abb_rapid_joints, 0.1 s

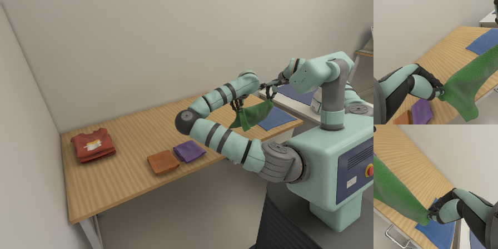R joints 99 66 -43 127 126 -130 127, 473 -135 1017, -5 3 -100, 100 1 -5, 0, tips 13 32 105, 18 44 106, 5 43 105. L joints 105 61 -51 125 118 -118 131, 472 72 1017, -5 -18 -98, -100 0 5, 0, tips 14 -31 105, 18 -44 106, 4 -43 104. Torso joints 131. Base. Camera -200 691 1523, 74 -38 -55, -48 -88 -4
T_ROB_R: MoveAbsJ [98.7,65.6,-42.9,127.0,126.0,-130.0,126.5], vmax, fine, tool0;
T_ROB_R: g_MoveTo 0.0;
T_ROB_R: Set_thumb [13.1,32.0,104.9];
T_ROB_R: Set_index [18.2,43.7,105.7];
T_ROB_R: Set_middle [5.1,43.1,105.3];
T_ROB_L: MoveAbsJ [105.4,60.5,-50.7,125.4,118.2,-117.7,130.5], vmax, fine, tool0;
T_ROB_L: g_MoveTo 0.0;
T_ROB_L: Set_thumb [14.3,-30.8,104.8];
T_ROB_L: Set_index [18.2,-43.8,106.0];
T_ROB_L: Set_middle [3.6,-42.8,104.1];
Set_torso [130.6];
Set_base [0.0,0.0,0.0];

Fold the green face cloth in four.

T_ROB_R: MoveAbsJ [98.4,66.3,-44.0,128.6,128.0,-128.9,127.7], vmax, fine, tool0;
T_ROB_R: Set_thumb [17.6,66.7,84.6];
T_ROB_R: Set_index [14.9,20.4,92.8];
T_ROB_R: Set_middle [4.1,32.1,98.2];
T_ROB_L: MoveAbsJ [104.5,60.9,-51.2,127.1,120.1,-117.3,132.1], vmax, fine, tool0;
T_ROB_L: Set_thumb [17.6,-65.5,84.9];
T_ROB_L: Set_index [14.6,-19.1,91.8];
T_ROB_L: Set_middle [4.6,-34.5,98.6];
Set_base [-0.1,0.0,0.0];
